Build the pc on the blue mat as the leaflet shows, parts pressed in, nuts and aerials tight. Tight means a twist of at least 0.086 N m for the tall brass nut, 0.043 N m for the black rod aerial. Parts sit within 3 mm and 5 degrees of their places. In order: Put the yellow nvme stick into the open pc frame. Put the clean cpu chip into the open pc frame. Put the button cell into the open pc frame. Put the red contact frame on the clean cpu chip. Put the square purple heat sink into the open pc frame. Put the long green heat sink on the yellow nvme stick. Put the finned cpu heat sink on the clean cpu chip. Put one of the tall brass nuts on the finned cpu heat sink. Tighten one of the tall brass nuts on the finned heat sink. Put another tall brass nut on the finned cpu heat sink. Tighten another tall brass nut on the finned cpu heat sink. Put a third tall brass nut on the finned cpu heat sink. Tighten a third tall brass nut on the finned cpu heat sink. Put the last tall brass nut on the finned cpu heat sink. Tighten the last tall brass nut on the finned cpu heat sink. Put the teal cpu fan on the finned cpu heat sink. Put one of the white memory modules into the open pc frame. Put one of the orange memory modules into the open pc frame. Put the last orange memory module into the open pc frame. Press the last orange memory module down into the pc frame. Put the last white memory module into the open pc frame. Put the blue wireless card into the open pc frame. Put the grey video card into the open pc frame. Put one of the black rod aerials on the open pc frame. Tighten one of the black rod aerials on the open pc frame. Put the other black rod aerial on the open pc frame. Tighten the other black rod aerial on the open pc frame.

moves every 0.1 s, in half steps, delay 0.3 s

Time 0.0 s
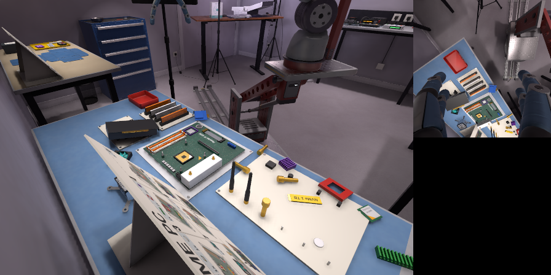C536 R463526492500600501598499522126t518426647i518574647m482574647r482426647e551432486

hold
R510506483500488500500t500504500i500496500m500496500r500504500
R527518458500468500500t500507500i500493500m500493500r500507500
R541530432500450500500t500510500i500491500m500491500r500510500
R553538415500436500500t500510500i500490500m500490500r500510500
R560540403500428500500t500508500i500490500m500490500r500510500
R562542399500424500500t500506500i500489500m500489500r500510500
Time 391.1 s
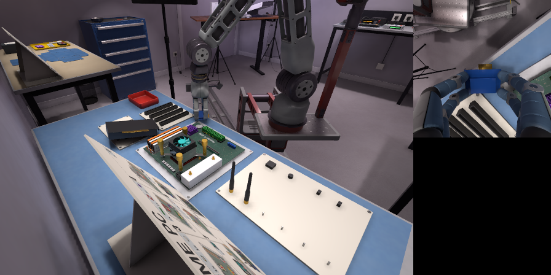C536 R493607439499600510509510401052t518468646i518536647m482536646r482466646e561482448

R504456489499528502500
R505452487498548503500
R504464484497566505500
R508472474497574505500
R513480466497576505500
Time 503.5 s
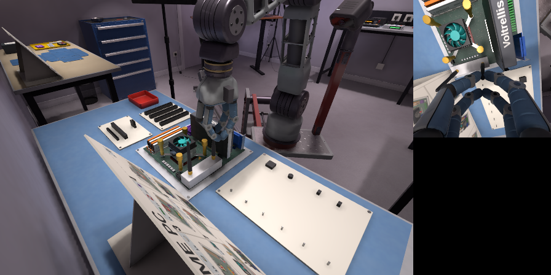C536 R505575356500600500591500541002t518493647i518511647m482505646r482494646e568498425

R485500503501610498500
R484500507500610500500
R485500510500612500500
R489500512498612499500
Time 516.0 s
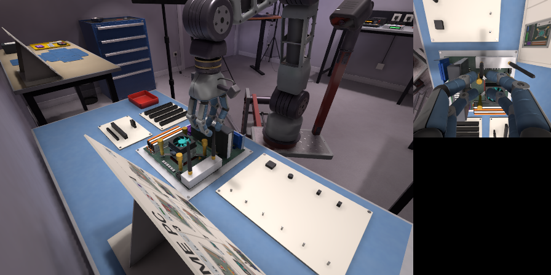C536 R500576363500600500436500424015t518484646i518515647m482515647r482485646e567498427

R503500483500390500500
R505500482500388500500
R511500485500388500500
R513500489500390500500
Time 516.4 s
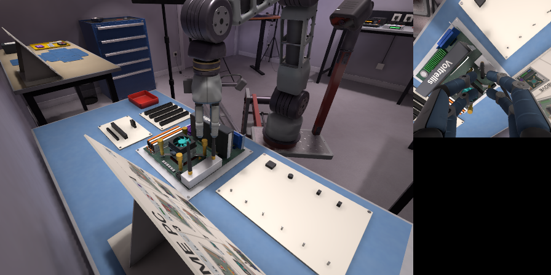C536 R499575360500600500512500401015t518484646i518515647m482515647r482485646e565499425

R514502492500390500500
R515512495499390502500
R515526497499396502500
R510544499500434500500
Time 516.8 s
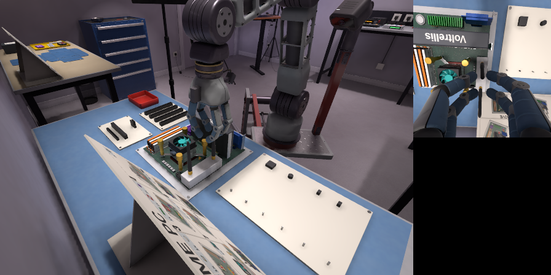C536 R501576357500600500581500441015t518484646i518515647m482515647r482485646e565499423

R504560500
R500560500
R500548500500500500500
R500528500
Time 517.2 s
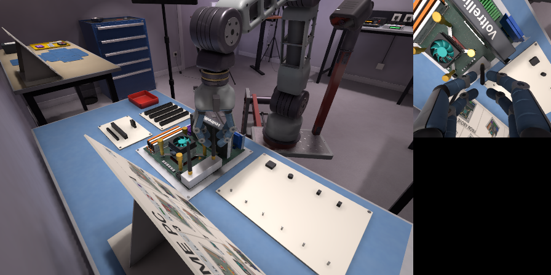C536 R503581356500600500600500505015t518484646i518515647m482515647r482485646e566499423

R502510501
R500500500
hold
hold
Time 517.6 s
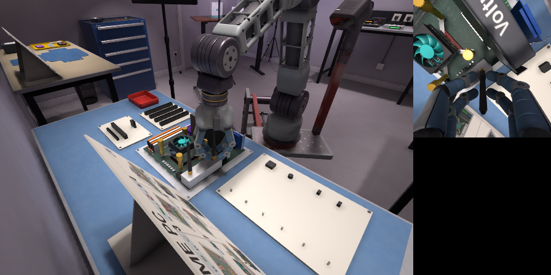C536 R503591356500600501600500507015t518484646i518515647m482515647r482485646e564500421

hold
R501500498t500503500i500496500m500497500r500503500
R501500498497502501500t500504500i500495500m500495500r500504500
Rt500504500i500495500m500495500
R498500499500502500500t500504500i500500499m500495500r500504500
R498500499500506500500t500499500i500500499m500495500r500504500
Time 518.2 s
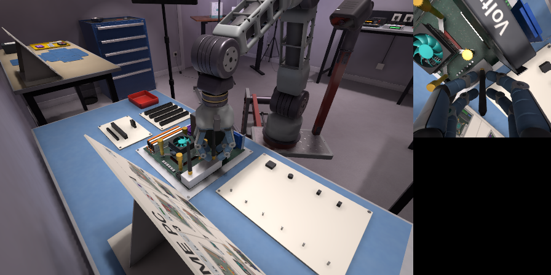C536 R503591356500600500600500507012t518486646i518514647m482514647r482486646e564500421

R498500499500510500500m500495500r500504500
R497500501500518500500m500495500r500504500
R495500501500532500500r500504500
R490500501500558500500t500504499i500494498m500495497r500505498
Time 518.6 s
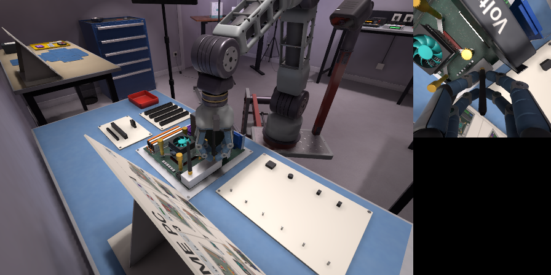C536 R503591356500600499600500503011t518487647i518514647m482508647r482491646e564500421

R487500502501582498500t500511496i500485494m500485492r500514493
R485500505501594498500t500516492i500476488m500477486r500522487
R486500508500598500500t500516492i500476487m500476485r500523486
R490500510500598500500t500516492i500475487r500523486
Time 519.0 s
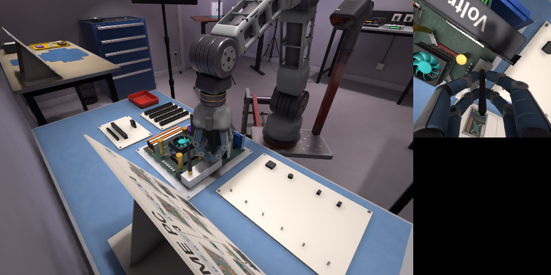C536 R502591356500600500596500471009t518488646i518513646m482505647r482493647e564500421

R490498513498598499500m500476486r500523487
R492498514498598499500i500476488
R495498513501590498500
R498498508501556498500
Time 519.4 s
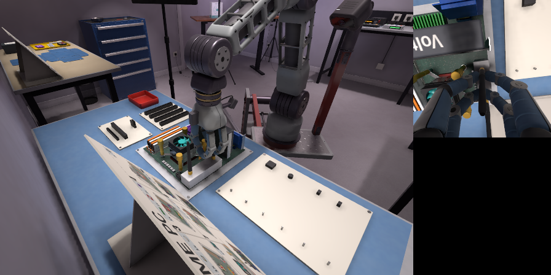C536 R499591358500600500552500415006t518489646i518511646m482504646r482494645e562500421

R499498502500522500500
hold
hold
R499498497500492500500t500512495i500482492m500482491r500518491
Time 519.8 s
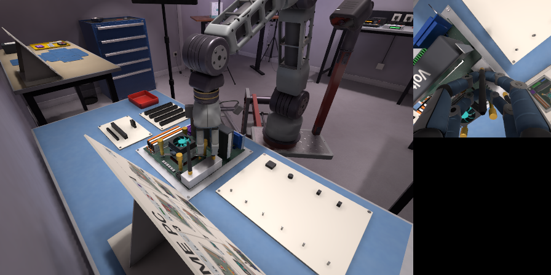C536 R499591360500600500503500400006t518489646i518511646m482504646r482494645e563500422

R499498497500480500500t500504498i500494497m500493497r500506497
R500498491500450500500t500499500i500501500m500500499r500499500
R502500488500418500500m500500499
R506500485499402502500m500501500
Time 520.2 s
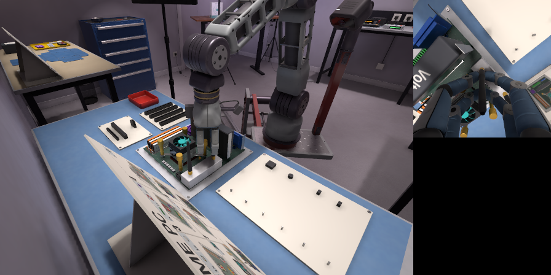C536 R499591360500600500506500400006t518489646i518511646m482505646r482494646e563500422

R510500487499398502500t500499500i500500499r500500499
R513500489500398500500t500497500i500502500m500502500r500498500
R514500492502398501500i500503500
R515500495501398503500i500502500
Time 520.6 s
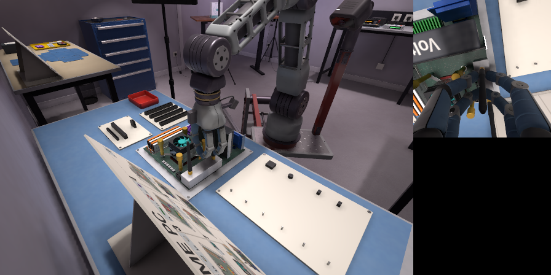C536 R500591357500600499561500421010t518487646i518513646m482507646r482492646e562500421

R514500496499406502500m500506500r500495500
R508500498500440500500m500507500r500494500
Rm500506501r500495501
R500500500500496500500i500500501m500504501
